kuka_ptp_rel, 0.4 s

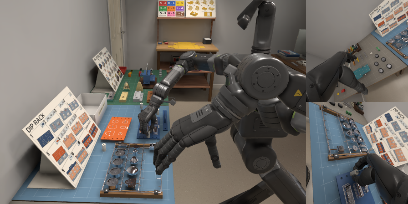R joints 77 60 -101 115 59 -37 22, 423 -175 40, 0 0 -100, 71 71 0, 12, tips 15 33 124, 23 61 125, 6 59 125, -10 43 56, -22 42 51. L joints 64 113 -35 116 106 -74 12, 304 473 371, 0 0 -100, -100 0 0, 96, tips 15 12 123, 21 -106 124, 4 -106 125, -13 -107 122, -28 -104 102. Torso joints 301. Base. Camera 365 869 687, 3 -91 -42, -100 -3 0

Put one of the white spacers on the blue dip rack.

R: GRIP(27.2)
R: SET_thumb({thumb_x -0.1, thumb_y -10.3, thumb_z 0.3})
R: SET_index({index_x 0.3, index_y 10.2, index_z 0.1})
R: SET_middle({middle_x 0.0, middle_y 13.2, middle_z 0.0})
R: SET_ring({ring_x 0.2, ring_y -2.3, ring_z 4.4})
R: SET_little({little_x 0.5, little_y -1.4, little_z 2.7})
